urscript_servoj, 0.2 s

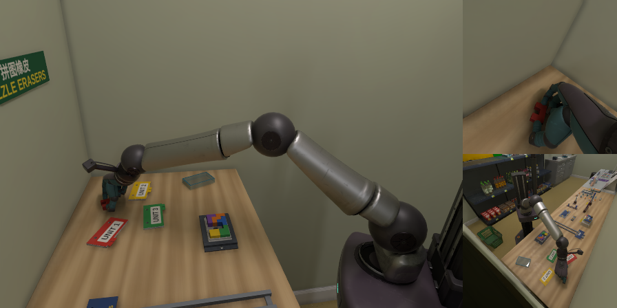R joints -8 58 4 49 -34 38 72, 829 90 3, 21 21 -96, 80 -60 5, 21, tips 17 21 106, 17 71 107, 6 44 71, -10 40 63, -21 39 57. Torso joints 545. Base. Camera 226 640 512, 32 -85 -41, -93 -37 4
servoj([-0.1371, 1.0149, 0.0627, 0.8539, -0.5964, 0.6573, 1.2536])
rq_move(200)
set_thumb([0.017, 0.021, 0.106])
set_index([0.017, 0.071, 0.107])
set_middle([0.006, 0.044, 0.071])
set_ring([-0.010, 0.040, 0.063])
set_little([-0.021, 0.039, 0.057])
set_torso([0.545])
set_base([0.000, 0.000, 0.0000])

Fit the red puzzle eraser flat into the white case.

servoj([-0.1242, 0.9725, 0.0837, 0.8684, -0.5837, 0.6768, 1.2113])
rq_move(239)
set_thumb([0.017, 0.029, 0.104])
set_index([0.018, 0.062, 0.105])
set_middle([0.006, 0.044, 0.068])
set_ring([-0.010, 0.040, 0.060])
set_little([-0.020, 0.039, 0.055])
